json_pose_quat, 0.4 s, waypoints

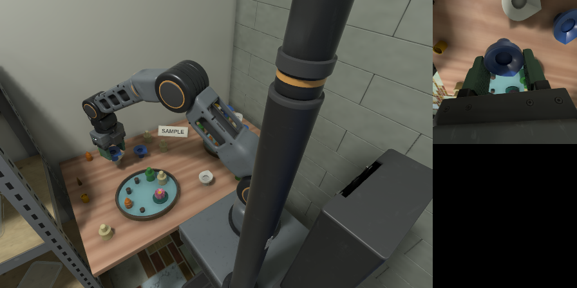R 542 243 118, 1 1 -100, 35 -94 0, 50. Base. Camera -175 357 704, 59 -48 -65, -61 -79 4
{"arm": {"position": [0.542, 0.243, 0.118], "rotation": [0.002, -0.984, -0.179, -0.007], "gripper": 0.050}, "base": [0.000, 0.000, 0.000]}

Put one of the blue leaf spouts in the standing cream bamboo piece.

{"arm": {"position": [0.472, 0.198, 0.128], "rotation": [0.000, -0.991, 0.133, -0.002], "gripper": 0.041}}
